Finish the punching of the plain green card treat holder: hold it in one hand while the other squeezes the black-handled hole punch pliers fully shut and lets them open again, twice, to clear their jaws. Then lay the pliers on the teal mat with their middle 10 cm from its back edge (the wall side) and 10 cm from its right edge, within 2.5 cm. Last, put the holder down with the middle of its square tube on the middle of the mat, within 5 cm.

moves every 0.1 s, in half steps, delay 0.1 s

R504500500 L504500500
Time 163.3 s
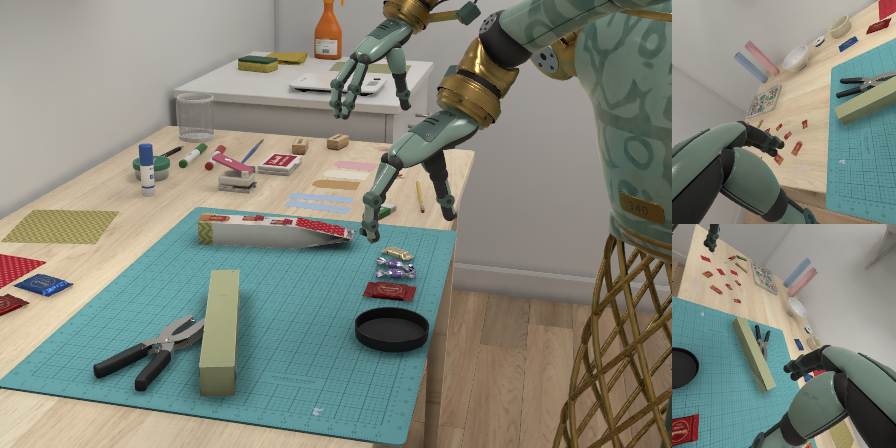C521 R512563521500600500415500448081t513490603i518589604m503590605e546488496 L518574446500600500585500552081t513510603i518411604m503411605e572508418

hold
R501506497499500498500
R498514497498502492500e489504509
R496524493497504488500e487502517 L502500499
R493532488494504487500e481504523
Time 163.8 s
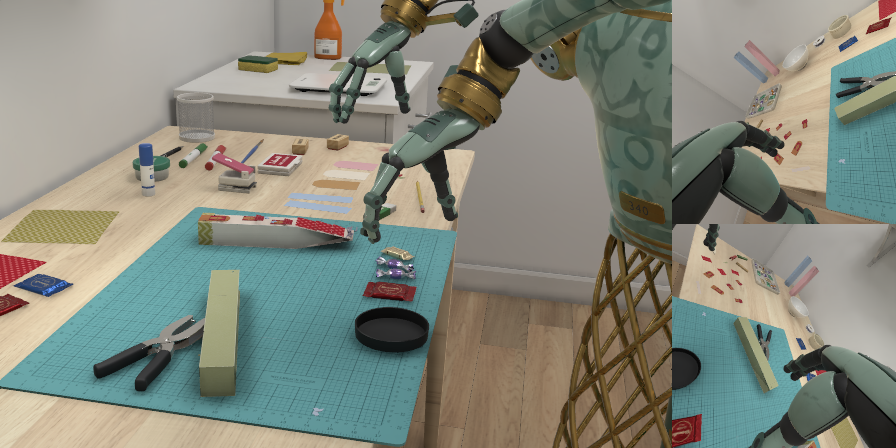C521 R512565521503600499414502448081t513490603i518589604m503590605e545488497 L519575446500600500585500552081t513510603i518411604m503411605e572508418

R488538481492504484500e477508528
R484544474491506482500e476510534
R481546465490506483500e472512538
R475546452487508482500e471514544
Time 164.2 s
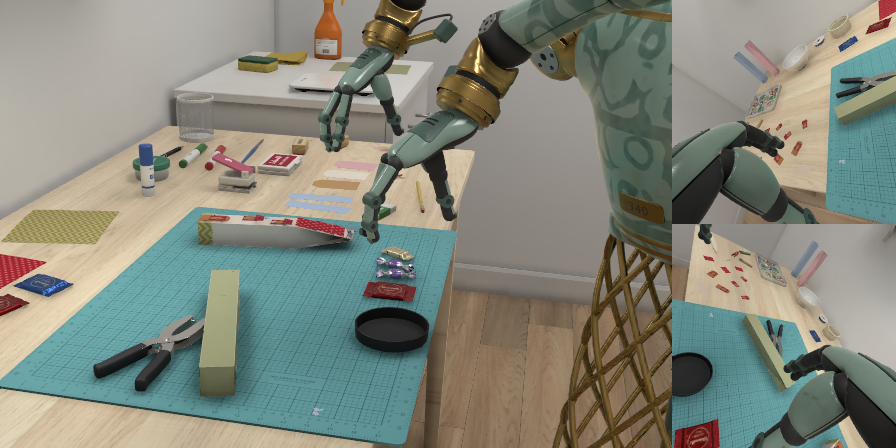C521 R509574517516598493413511451081t513490603i518589604m503590605e541489503 L518575446500600500585500552081t513510603i518411604m503411605e572508418

R470544439486510485500e471518548
R462536427482512490500e472522550
R455522415478516495500e473526552
R451510408480516498500e475530551
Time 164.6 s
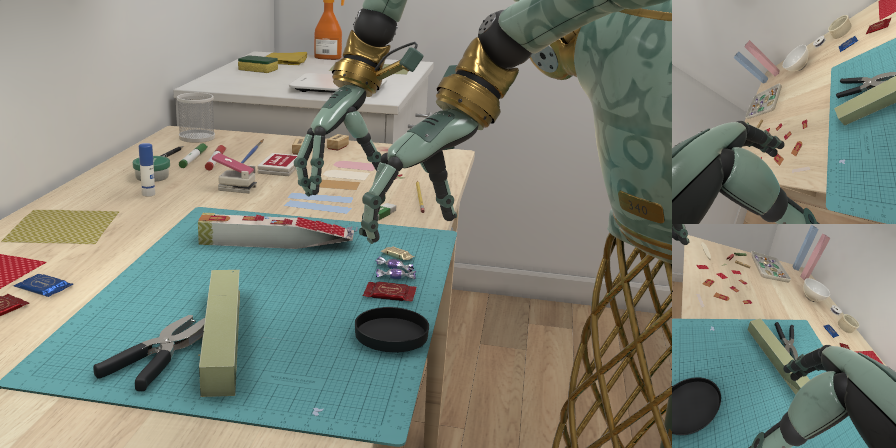C521 R502583503527594481412516456081t513490603i518589604m503590605e535493513 L518575446500600500585500552081t513510603i518411604m503411605e572508418

R448504412486512504500e472536546
R447506422497504514500e467542534
R449506435507500519500e466544525
R450500449513500520500e469546522
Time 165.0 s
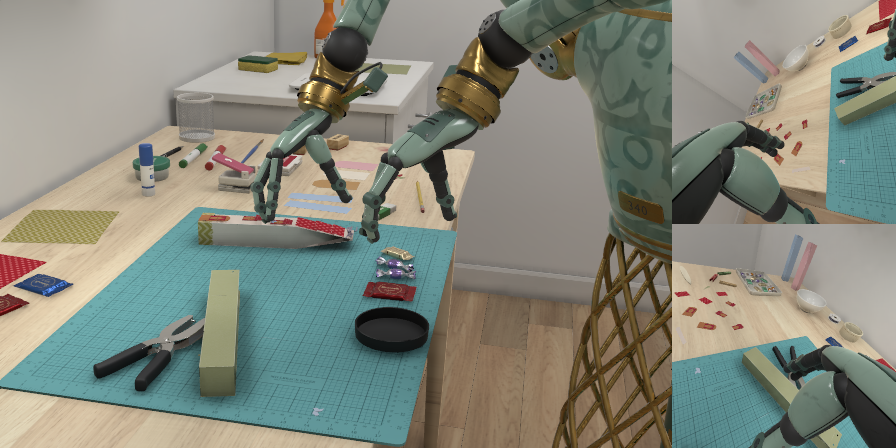C521 R489586484523593470408510461081t513490603i518589604m503590605e530500522 L518574446500600500585500552081t513510603i518411604m503411605e572508417

R450492460513504520500e472546520
R453482473510510517500e475546517
R457476487510516513500e480542517
R461472498508518509500e484538517
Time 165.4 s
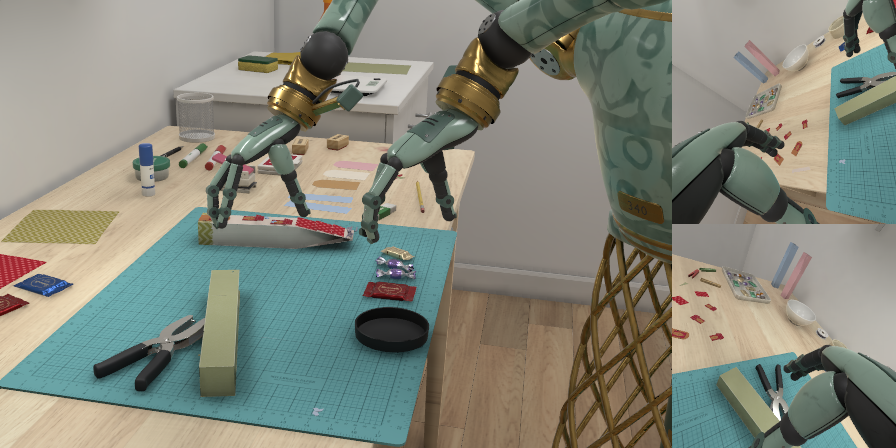C521 R477584475509597479406501465081t513490603i518589604m503590605e524509527 L518575446500600500585500552081t513510603i518411604m503411605e572508418

R466470509507518507500e488534515
R473472517507518503500e491530512
R478474521506518501500e492528510
R483478522504516500500e494524509
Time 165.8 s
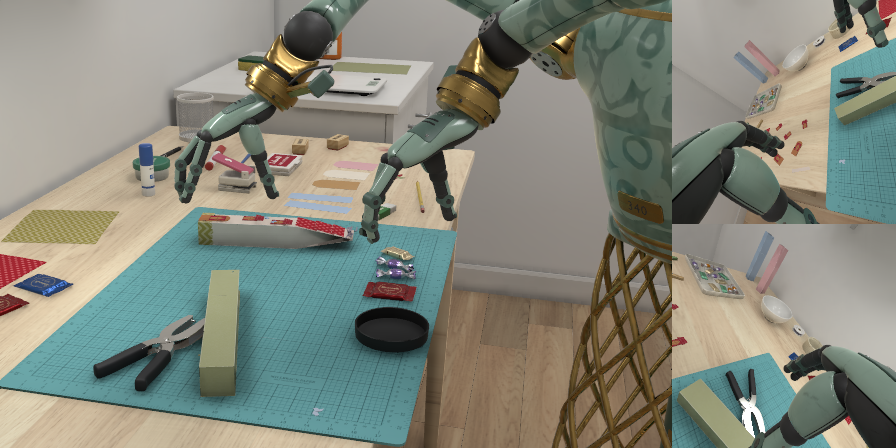C521 R468578477502599484402499479081t513490603i518589604m503590605e522515531 L518575446500600500585500552081t513510603i518411604m503411605e572508418

R489482521503514498500e496516505
R496488517502510499500e497510502
R499492510502506499500e498508501
R503496505500504500500
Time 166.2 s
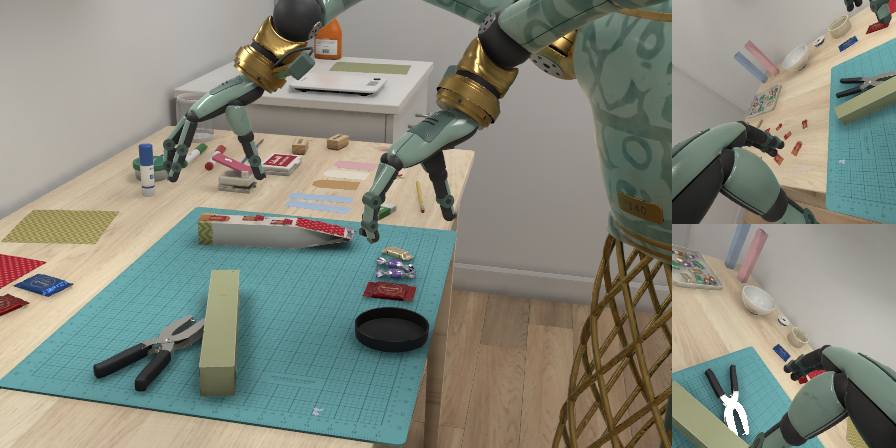C521 R465574481502599486401500490081t513490603i518589604m503590605e522519533 L518574446500600500585500552081t513510603i518411604m503411605e572508417

hold
hold
hold
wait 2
R506498499
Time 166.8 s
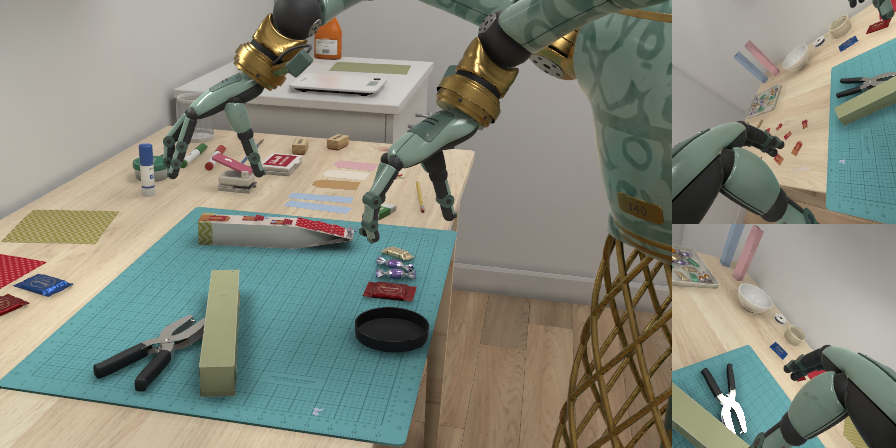C521 R464574482501599486400500491081t513490603i518589604m503590605e522520534 L518575446500600500585500552081t513510603i518411604m503411605e572508417

R508498498
hold
hold
hold
R504502500 L504502500
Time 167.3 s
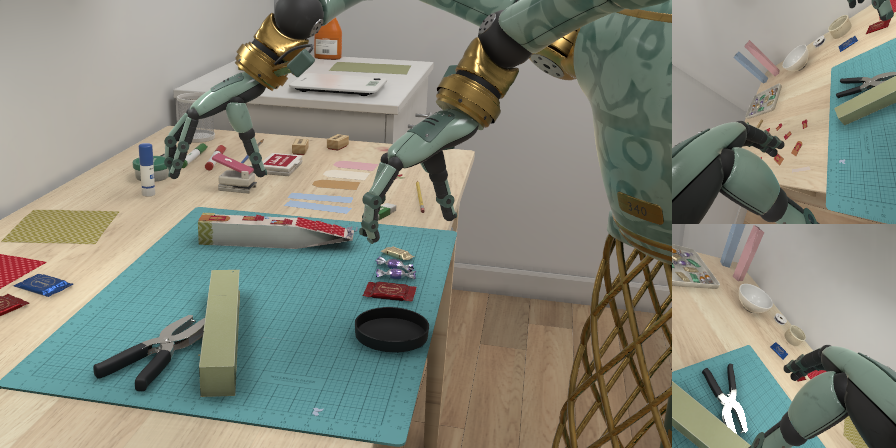C521 R465574482501599486400500491081t513490603i518589604m503590605e522519534 L518575446500600500585500552081t513510603i518411604m503411605e572508417

R504512500e497514495 L504512500e497516502
R504524500e497528495 L503526498e497530502
R503536501e497538495 L503536498e497542502
R503546501e497544495 L504546500e494548501
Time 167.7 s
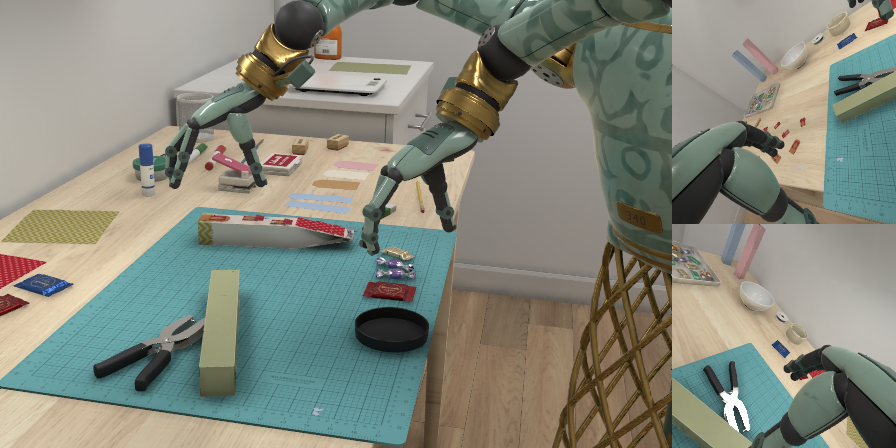C521 R465578482501599486400500491081t513490603i518589604m503590605e522522534 L518579446500600500585500552081t513510603i518411604m503411605e572511418

R504548500e497544495 L503550501e494550501
R504546500e497544495 L503546501e495548503
R504542500e497544495 L504540500e497546502
R506538501e498542497 L503538498e498544501
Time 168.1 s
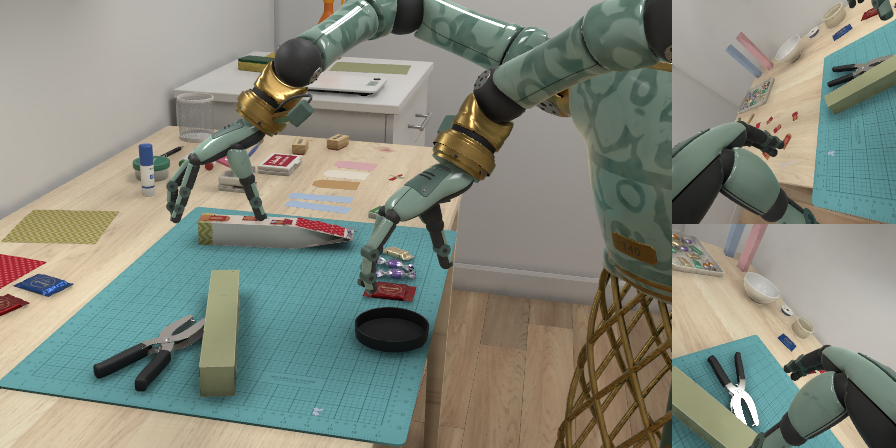C521 R465588482501599486400500491081t513490603i518589604m503590605e522532534 L518589446500600500585500552081t513510603i518411604m503411605e571520418

R506538501e498542497 L503540498e498546501
R504540500e497544495 L504542500e496548500
R503540498e497544495 L504540500e496546500
R504540500e497542495 L503540498e497544502
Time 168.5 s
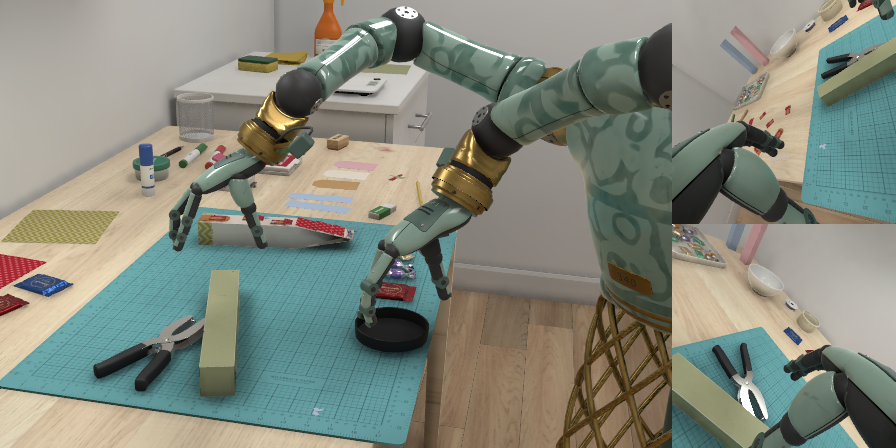C521 R465597482501599486400500491081t513490603i518589604m503590605e522541534 L519598446500600500585500552081t513510603i518411604m503411605e571530418

R504538500e497542495 L503540498e497544502
R504536500e497540495 L503538501e497544502
R503536501e497540495 L503536501e497544502
R504532500e498540497 L504532500e500540500
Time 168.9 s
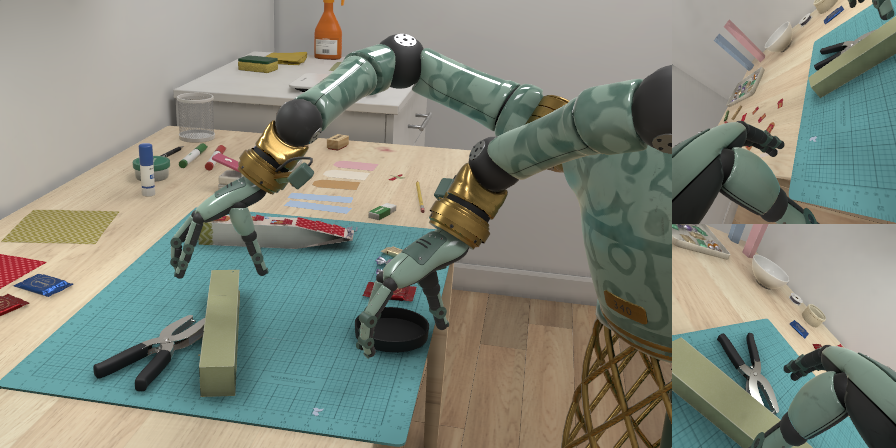C521 R465606482501599486400500491081t513490603i518589604m503590605e522550534 L518607446500600500585500552081t513510603i518411604m503411605e571539418

R504520500e498532497 L503520498e500532500
hold
R504500500
hold
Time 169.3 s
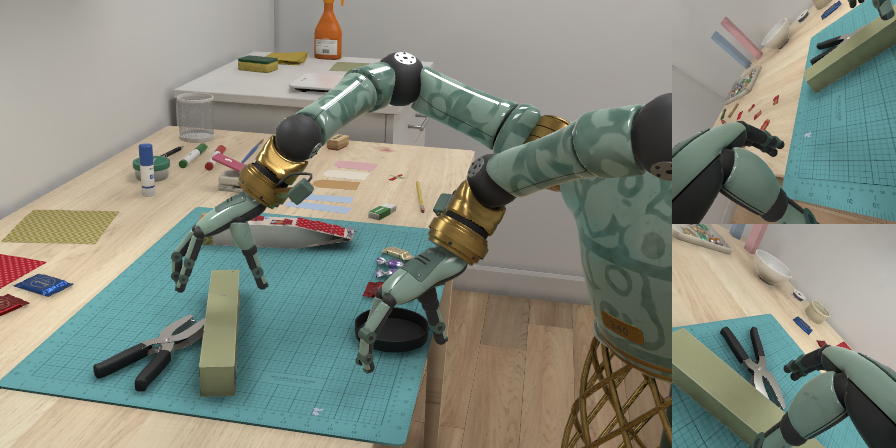C521 R465610482501599486400500491081t513490603i518589604m503590605e522556534 L518611446500600500585500552081t513510603i518411604m503411605e572544417

hold
R502502499t500501500i500499500m500499500 L502500499501500502500t500499500i500501500m500501500
R502514499t500509501i500491501m500491500 L490490495509506504500t500491501i500509501m500509500
R502526499t500511501i500487501m500488500 L475480490519512507500t500489501i500513501m500512500
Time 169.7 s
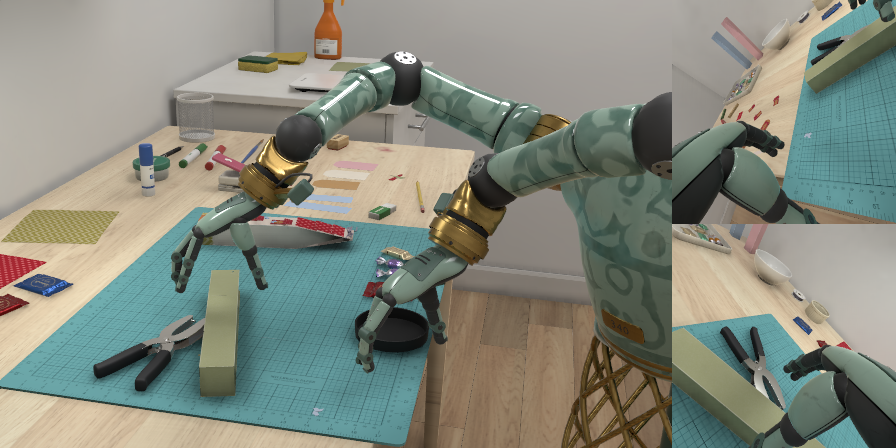C521 R465610482501599486400500491081t513491604i518588605m503589605e522556534 L518610446500600501586500551081t513509604i518412605m503411605e572544417

R503536498t500507501i500494501m500488500 L468474487525514510500t500493501i500508501m500512500
R503542498501500502500t500505500i500495500m500495500 L466472486525514510500t500495500i500505500m500505500
R504536500t500504500i500498500m500499500 L466472486525514510500i500500499m499500500
R504524502t500514500i500491500m500498500 L465472489526516512500t500491501i500505500m500501500
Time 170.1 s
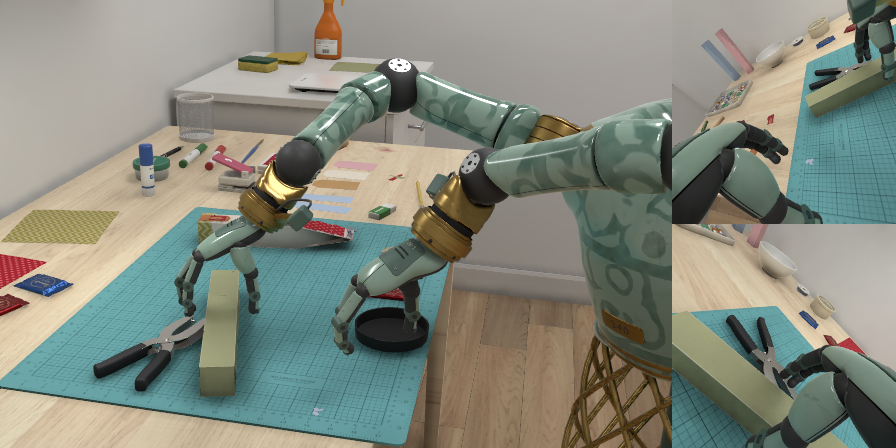C521 R465619481501599486400500491064t513500605i518577606m503577605e521558533 L510604443494598520591497542064t513500605i518424606m504423605e574546408

Rt500503500i500499500 L467472488526516512500t500497500i500502500m500502500
Rt500499500m500499500 L467472488525514510500t500491500i500507501m500504500
R504500500 L466472486525514510500t500501499i500499500m500502500
L464472487526514512500
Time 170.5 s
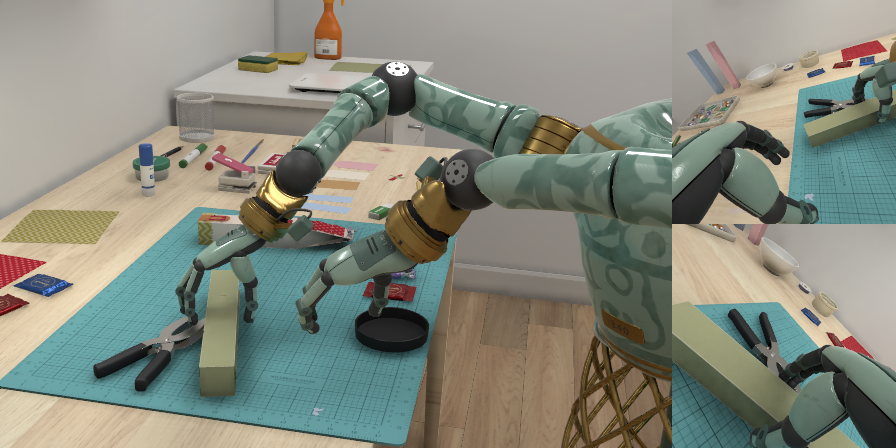C521 R465621482501599486400500491057t513505605i518575606m503575605e520559532 L501598441490591540595497530053t513492605i518428606m503425605e576551400

L467474488525514510500t500504500
L472478489521512508500i500499500
L487488494511508507500
L500496500
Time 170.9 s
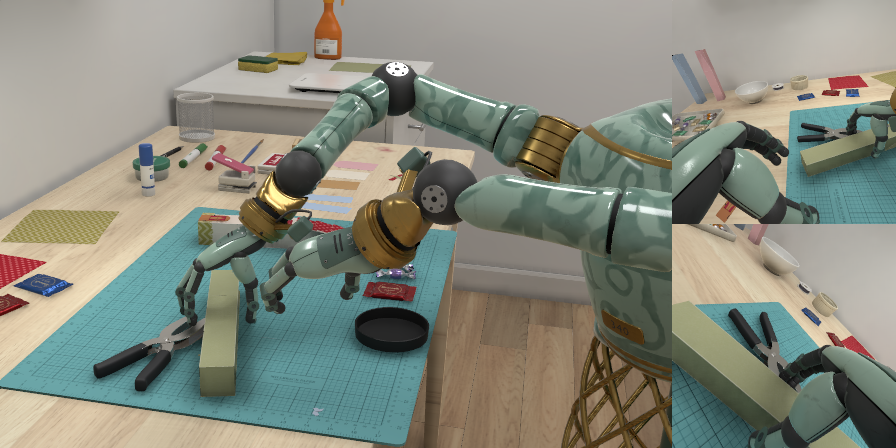C521 R465621482501599486400500491059t513504605i518575606m503576605e520559532 L494592439489582556598499520058t513496605i518425605m503426605e574559398

L506498501501500502500
hold
Rt500503500i500497500m500496500
Rt500511500i500489500m500488500 L504502500
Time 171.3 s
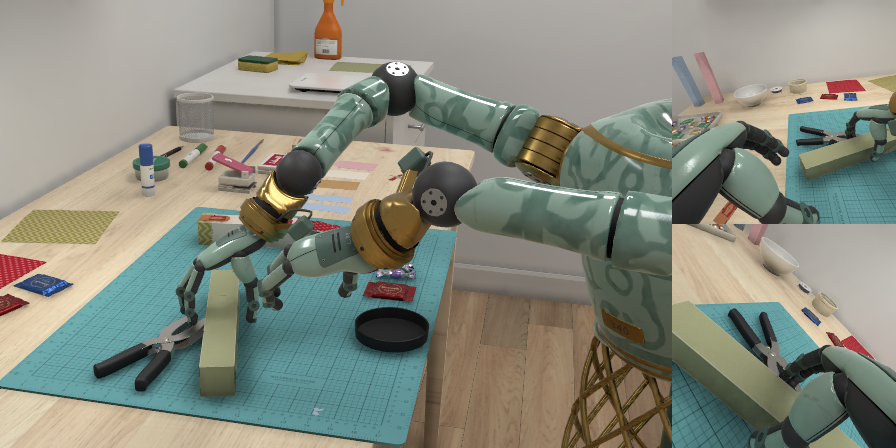C521 R465621482501599486400500491059t513504605i518575606m503576605e520559533 L494592439488582556598500520058t513496605i518425606m503426605e574560397

Rm500488500
Rt500511500i500489500m500488500
Rt500504500i500495500m500495500
Rt500499500i500495500m500499500
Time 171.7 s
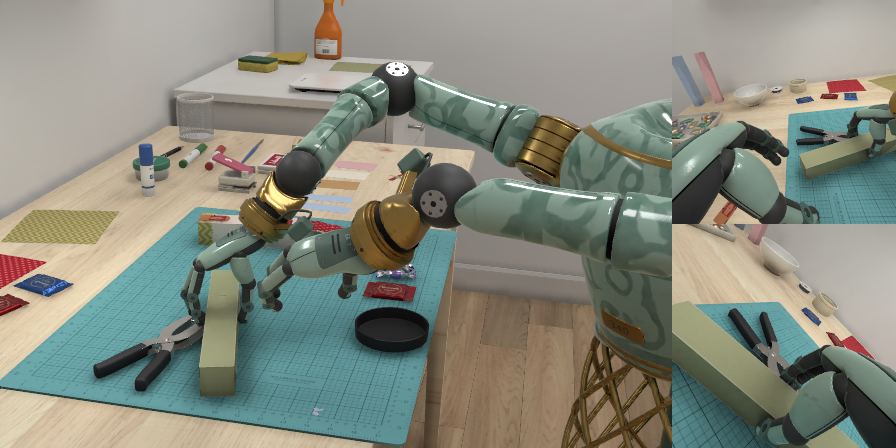C521 R465621482501599486400500491036t513514605i518563606m503563606e520559532 L494592439488582556598500520058t513496605i518425606m503426605e574560397

Rt500502499i500498499m500499499
Rt500507499i500496499m500498499
R504496500i500498499
R504486500t501508499i500496499m500497499
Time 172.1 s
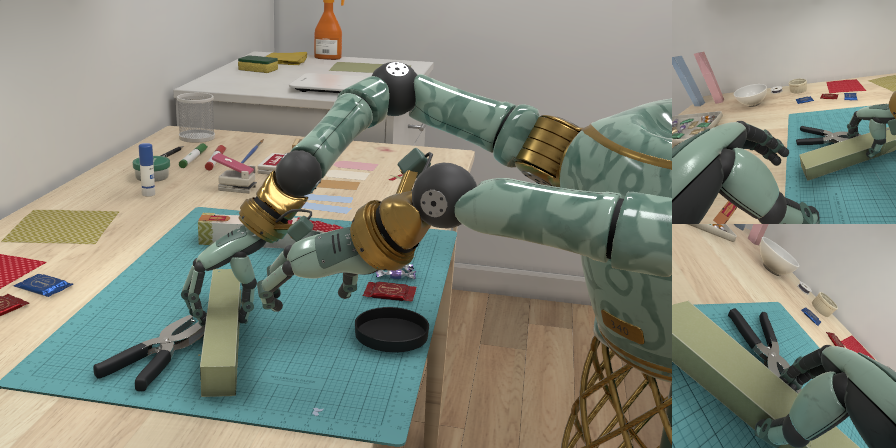C521 R465621482501599486400500491035t513514604i518561605m504562605e520559532 L494592439488582556598500520058t513496605i518425606m503426605e574560397

R504470500
R508442498
R515424491500498500500t500507499m500497500
R542434472502494499500
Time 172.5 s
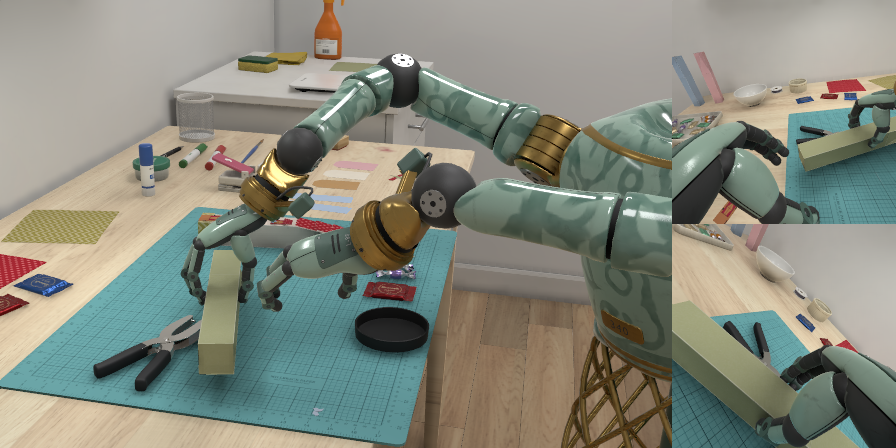C521 R465612481501599486400500491034t513515604i518561605m503562605e522556533 L493592439488582556598500520058t513496605i518425606m503426605e574560397

R569454453502490499500e506478491
R582472443500488500500e503482486
R582482443500490500500e501480478
R569488453499492498500 L504510500
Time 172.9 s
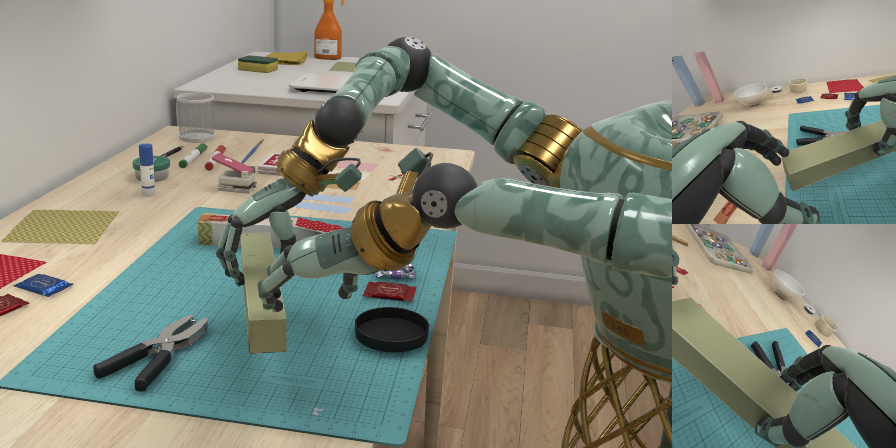C521 R480602471502599487401500484034t513515604i518561605m503562605e524551533 L494592439488582556598500520058t513496605i518425606m503426605e574561397

R552490463499492498500 L504522500
R531496478 L506536501
L504544500
L504536500
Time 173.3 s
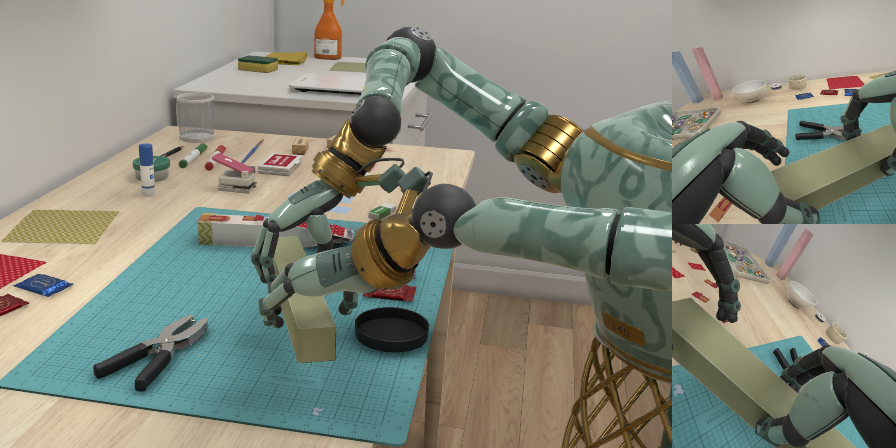C521 R489601464503599487402500480034t513515604i518561605m503562605e524547529 L494598439488582556598500520058t513496605i518425606m503426605e574563397

L504524500
hold
L504502500
hold
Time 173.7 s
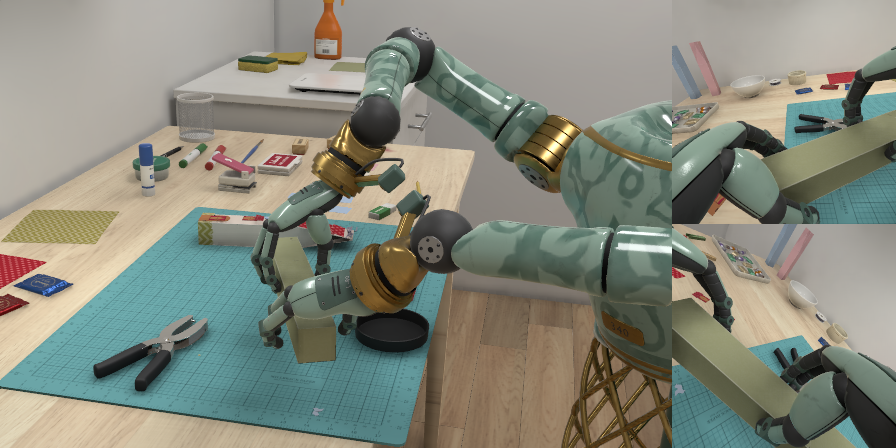C521 R489601464503599487402500480034t513515604i518561605m503562605e524547529 L494603439488582556598500520058t513496605i518425606m503426605e573565396

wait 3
L507498500
hold
L507500500
hold
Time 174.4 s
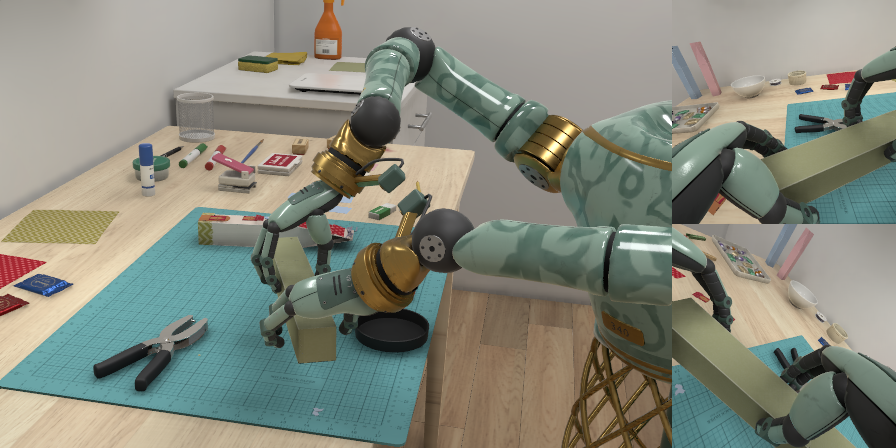C521 R489601464503599487402500480034t513515604i518561605m503562605e524547529 L494602439488582556598500520058t513496605i518425606m503426605e574565396

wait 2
Lt500492500i500507500m500508500
L504502500t500489500i500511500m500512500
Lt500489500i500511500m500512500
Lt500491500m500505500
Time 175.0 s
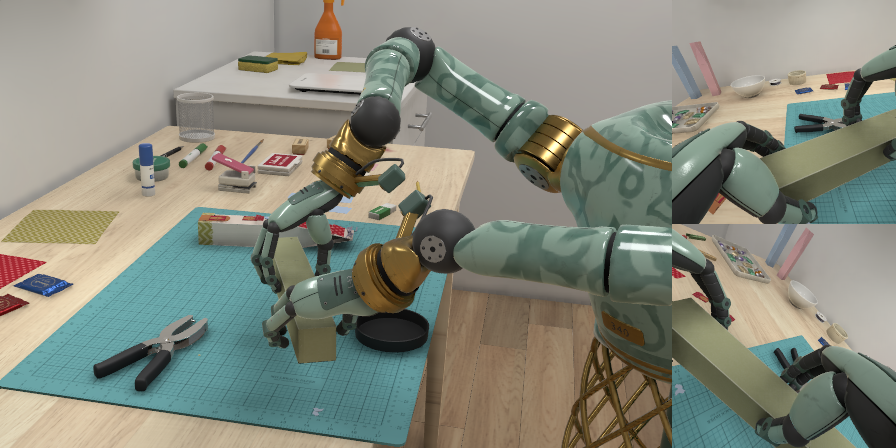C521 R489601464503599487402500480034t513515604i518561605m503562605e524547529 L494603439488582556598500520046t513490605i518431606m503432605e574565396

Lt500497500i500506500m500504500
L506500501t500500499i500502499m500502499
Lt500496499i500504499m500503499
Rt500505499i500497500m500497499 Lt500494499
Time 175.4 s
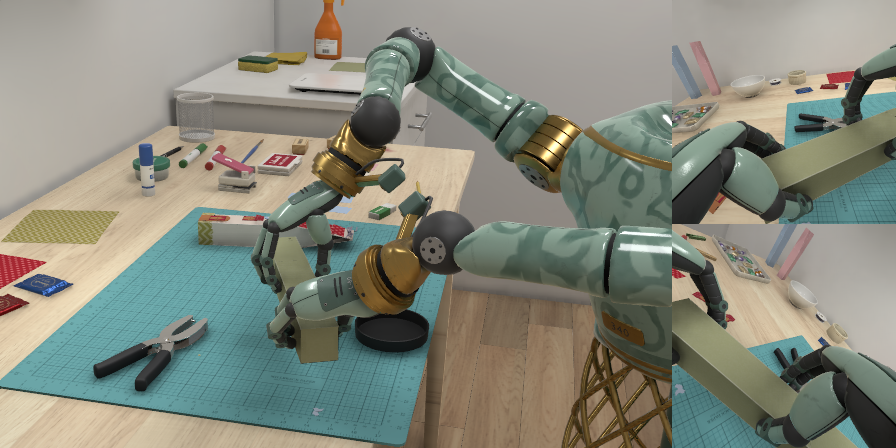C521 R489601464503599487402500480034t512515604i518561605m503562605e524547529 L494603439488582556598500520036t513486605i518438606m503438606e574565396

R503498501t500502500i500499500m500499500 Lt500493499i500504500m500503500
R503496501t500499500i500501500m500501500 Lt500493499
Rt500498500i500502500m500503500 Li500505499
R504496500t500497500i500504500m500504500
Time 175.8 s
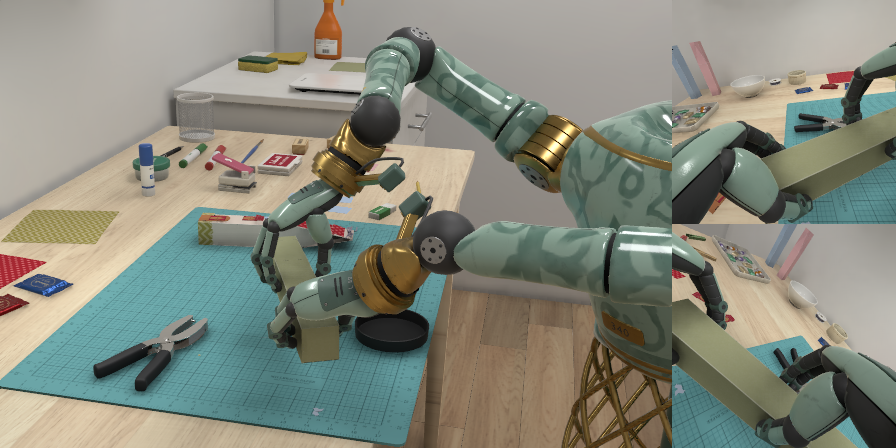C521 R489600465503599487402500480036t512513604i518562605m503562606e524547529 L494603439488582556598500520035t513485604i518438606m503438606e574565396

R503494498t500496500i500505500m500505500
R503492498t500489500i500512500m500512500
R503474501t500487500i500515500m500515500
R497456502500502500500
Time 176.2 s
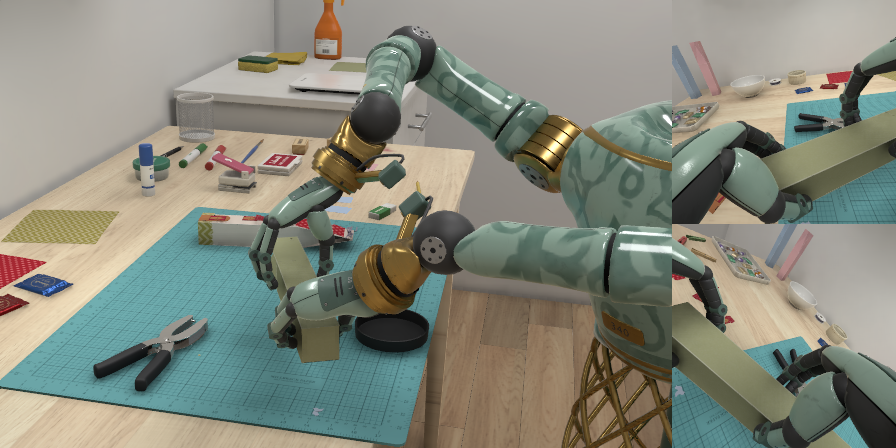C521 R489599464503599487402500480048t512509605i518568605m503569606e525546529 L494603439488582556598500520034t513486604i518439605m503438606e574565396

R473462502498512501500
R449478501498524501500t501498500
R436492502497532499500
R431502502496534500500
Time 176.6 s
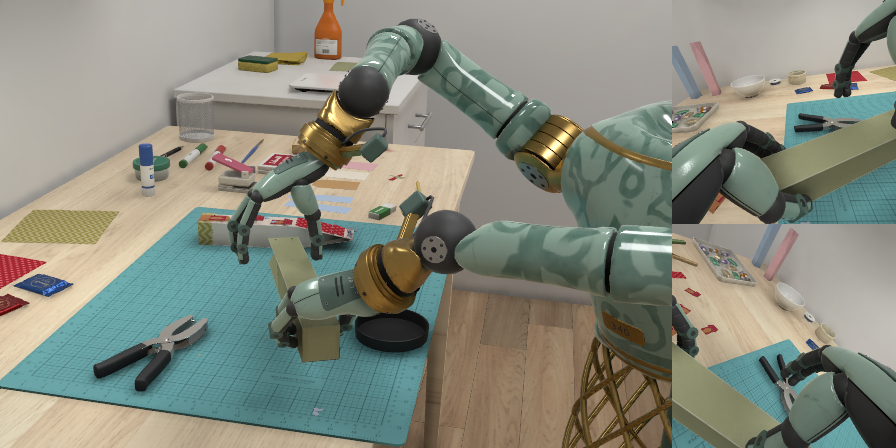C521 R482592465502599486401500489069t512498604i518580605m503580606e525544527 L494603439488582556598500520034t513486604i518439605m503439606e574565396

R431512502495534503500e477516455
R434518503498532504500
R439528504498530504500
R443536502497528502500
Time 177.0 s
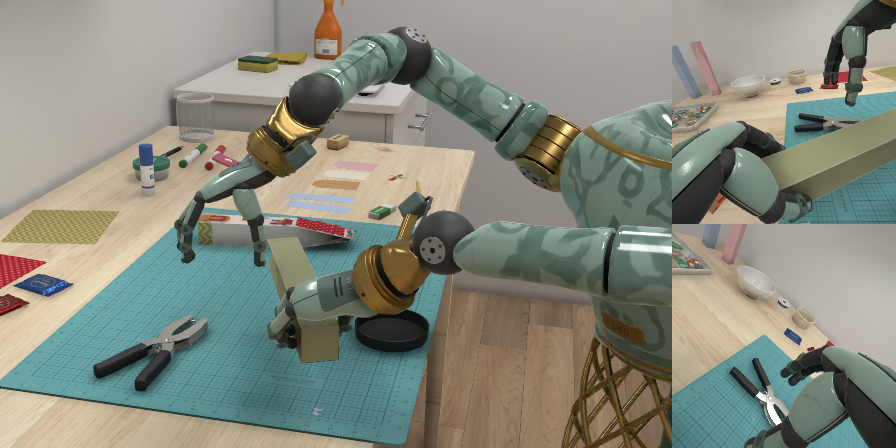C521 R466594465498599483401500514070t513498605i518580605m503581606e521546517 L494603439488582556598500520034t513486604i518439605m503439606e574565396

R447538502497524502500
R453538503497522502500
R462536502498522501500
R466534502499520503500
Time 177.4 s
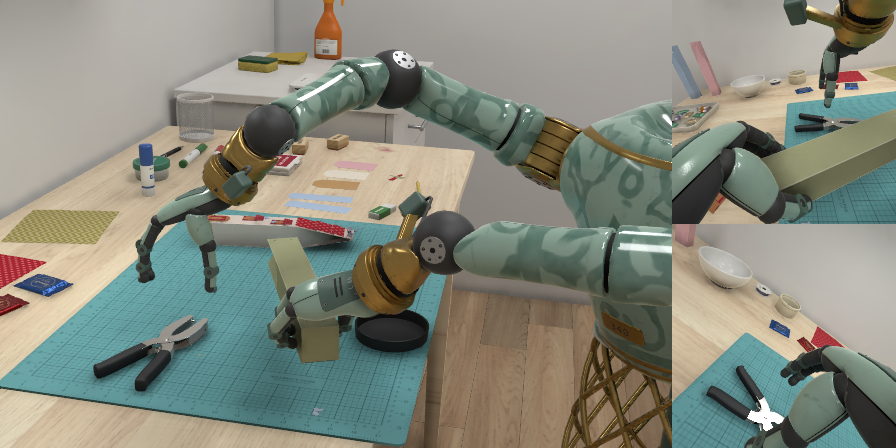C521 R453602466494598481406501533070t513498605i518580605m503581606e518552508 L494603439488582556598500520034t513486604i518439605m503439606e574565396

R473540502499516503500
R480546503498512501500
R489548502
R498546501
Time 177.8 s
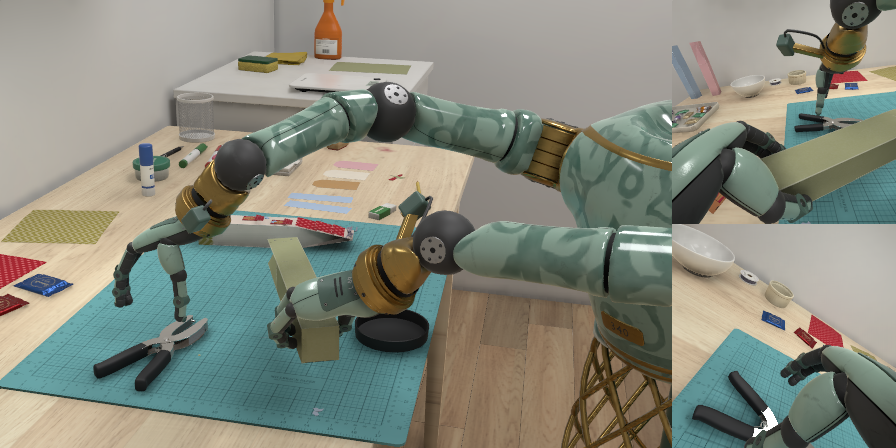C521 R446611466491598481411501545070t513498605i518580605m503581606e516560499 L494603439488582556598500520034t513486604i518439605m503439606e574565396

R504528502
R508508502
R508500502
hold
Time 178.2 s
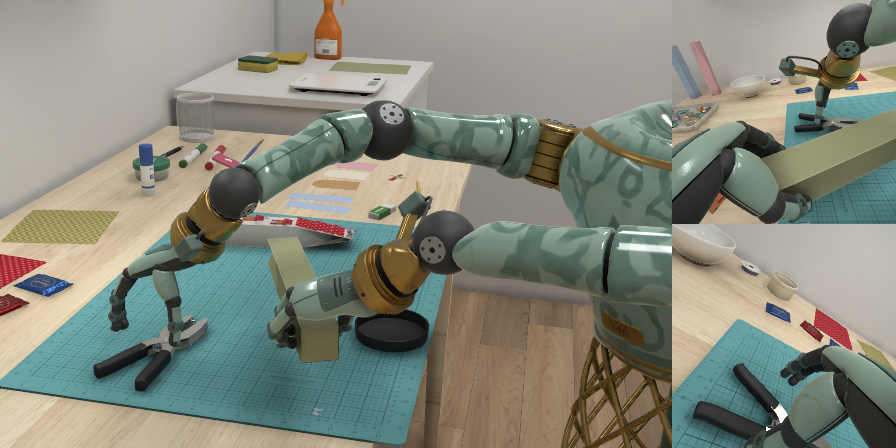C521 R445618466491598481411501545070t513498605i518580605m503581606e515564498 L494603439488582556598500520034t513486604i518439605m503439606e574565396

hold
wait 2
R508498502
R509498504
R509498504
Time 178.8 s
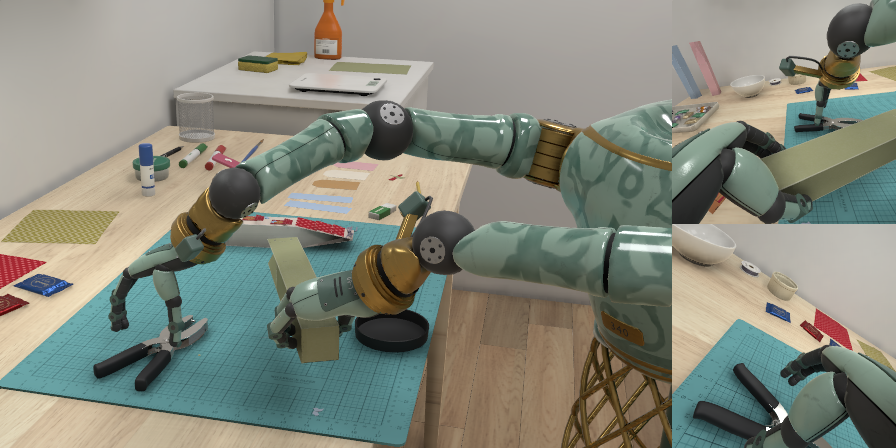C521 R445618466491598481411501545070t513498605i518580605m503581606e515564498 L494603439488582556598500520034t513486604i518439605m503439606e574565396

hold
Li500504500m500504499
hold
R506508499t500505500i500496500m500495500
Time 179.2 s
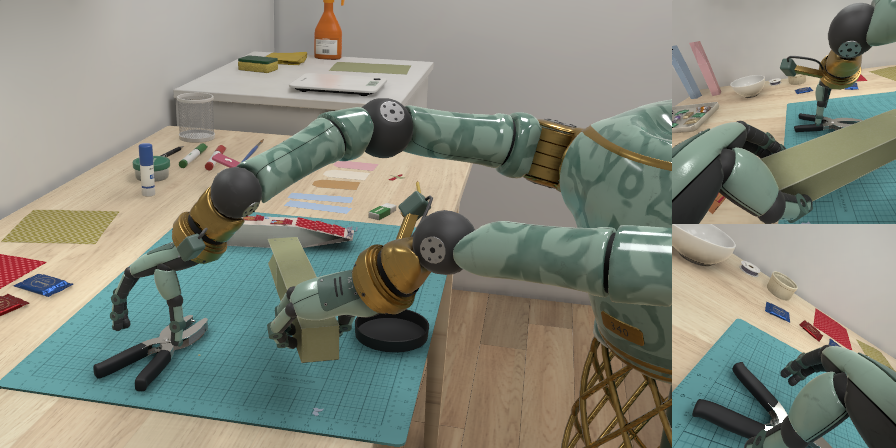C521 R445618466491598481411500545070t513498605i518580605m503581606e515564498 L494603439488582556598500520035t513486604i518439605m503439606e574565396

R506526494501498502500
R507532493501496502500t500501500i500499500m500500499
R508528498t500505500i500496500m500499499
R507518500t499500500i500499500
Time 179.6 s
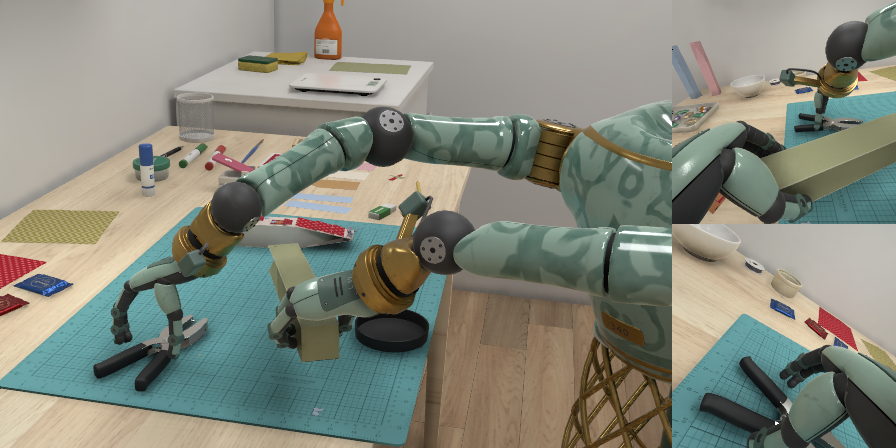C521 R445622465491598482410500544062t513502605i518577605m503577605e515567497 L494603439488582556598500520034t513486604i518439606m503439605e574565396

Rt500504500i500497500m500497500
Rt500499500i500501500m500499501
hold
Ri500501500
Rt500508500i500491500m500492500
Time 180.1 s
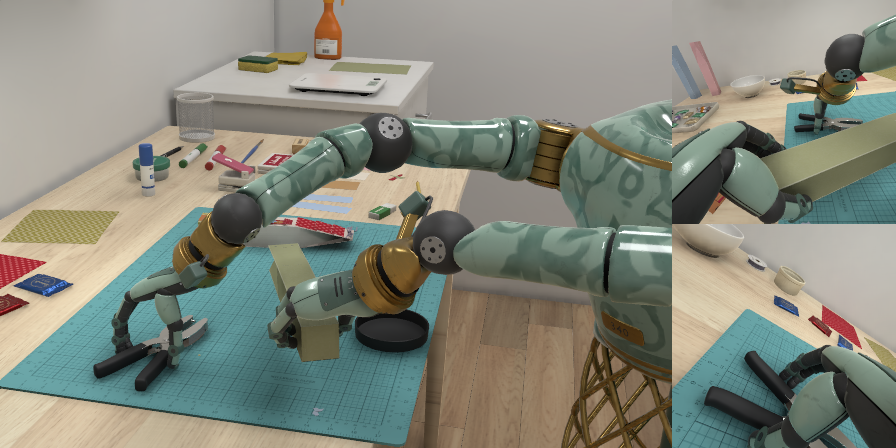C521 R445625465491598482410500544060t513503605i518576605m503576605e515568496 L494603439488582556598500520034t513486604i518439606m503439605e574565396

Rt500511500i500488500m500488500
Rt500510500i500488500m500488500
Rt500498500i500502500m500488500
Rt500502500i500499500m500500499
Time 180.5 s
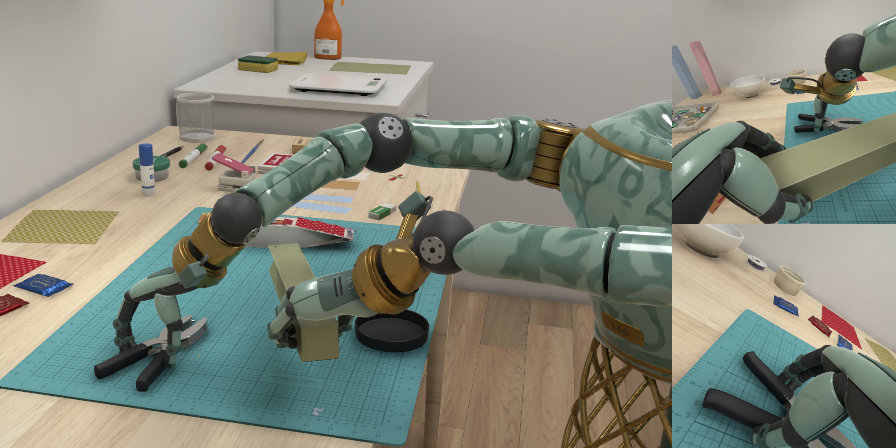C521 R445625465491598482410500544048t513507605i518569606m503567606e515568496 L494603439488582556598500520034t513486604i518439606m503439605e574565396

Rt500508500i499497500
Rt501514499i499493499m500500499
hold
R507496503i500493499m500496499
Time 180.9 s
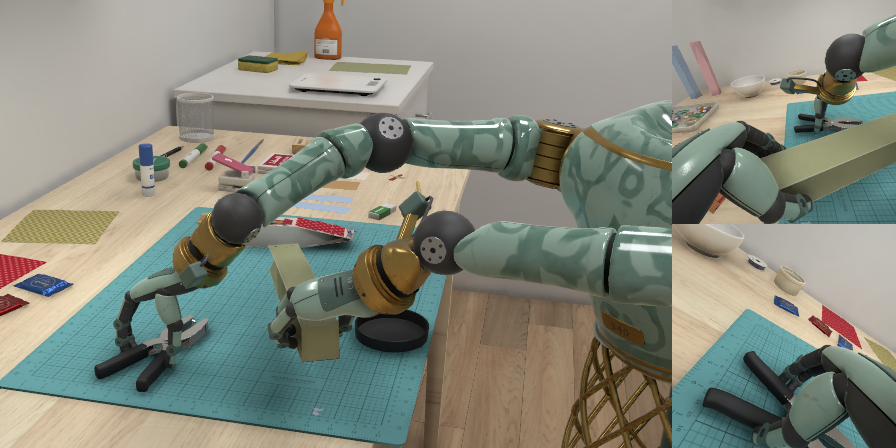C521 R445625465491598482410500543048t513508605i517569605m503568605e515568496 L494603439488582556598500520034t513486604i518439606m503439605e574565396

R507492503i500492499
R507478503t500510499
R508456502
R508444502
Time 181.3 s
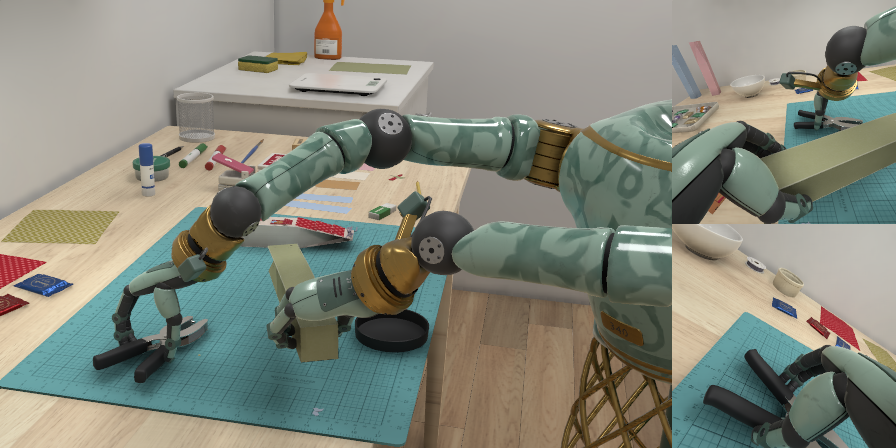C521 R445622465491598482410500544047t513508605i518569605m503567605e515567497 L494603439489582556598500520034t513486604i518439606m503439605e574565396

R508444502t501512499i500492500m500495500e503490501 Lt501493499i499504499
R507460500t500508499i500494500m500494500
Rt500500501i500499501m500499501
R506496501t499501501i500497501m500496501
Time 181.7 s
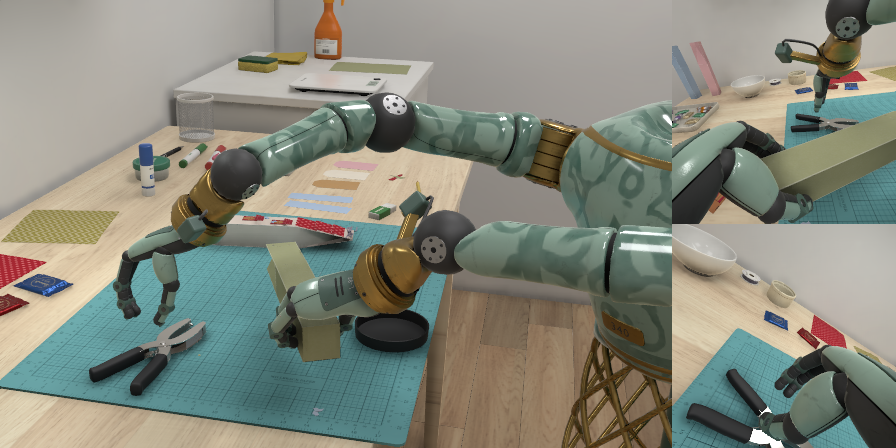C521 R445612465491598481410500544026t513521604i517559605m503560605e516562498 L494603439488582556598500520034t513486604i517439605m503439605e574565396

Rt500498500i500501500m500500501
Rt500505499i500496499m500497499
Rt500502500i500498500m500497500
R508504498498502501500t500499501i500500501m500499500
R507512493497502502500t500490501i500509501m500508501
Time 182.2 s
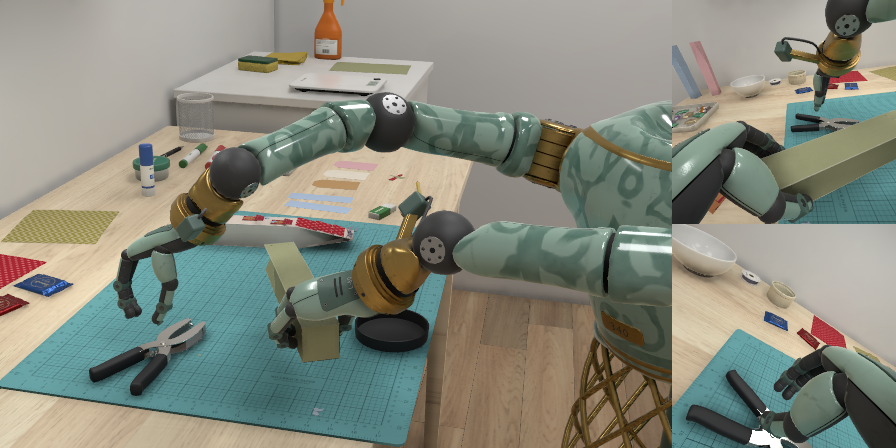C521 R445612465491598482410500544023t513522604i517557605m503558605e516562498 L494603439488582556598500520034t513486604i517439605m503439605e574565396

R507516493498502501500t500483500i500516500m500516500
R507516496t500483500i500517500m500517500
R507516500
R507516503
